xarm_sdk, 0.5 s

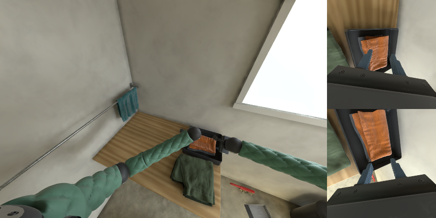R 694 -328 991, 59 3 -81, 79 -20 57, 51. L 746 -141 994, 59 -13 -80, 70 -41 58, 51. Base. Head 9 37. Camera 149 7 1705, 78 12 -61, 15 -99 0
right.set_servo_cartesian([694.2, -327.8, 990.6, 144.6, -8.3, 81.8])
right.set_gripper_position(393)
left.set_servo_cartesian([745.5, -141.1, 994.0, 143.8, -8.7, 65.8])
left.set_gripper_position(391)
base.move(0.0, 0.0, 0.0)
head.move(8.6, 37.2)

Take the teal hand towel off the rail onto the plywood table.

right.set_servo_cartesian([694.0, -327.8, 990.5, 144.6, -8.3, 81.8])
left.set_servo_cartesian([762.3, -121.4, 1008.7, 150.7, -35.5, 46.9])
